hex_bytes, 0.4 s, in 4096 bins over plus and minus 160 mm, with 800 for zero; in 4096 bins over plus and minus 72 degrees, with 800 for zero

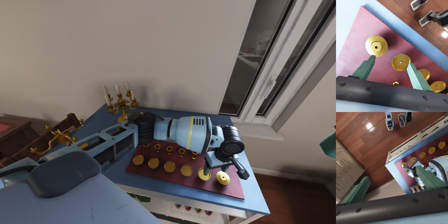R 251 110 53, 0 100 0, -86 0 50, 110. L 209 509 248, -1 100 0, -98 -1 -18, 76. Base. Head 30 36. Camera 590, 0 59 80, 100 0 0

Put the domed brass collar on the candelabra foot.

80080080080080080000089E5FC90B8038058DA4E1800800800800800
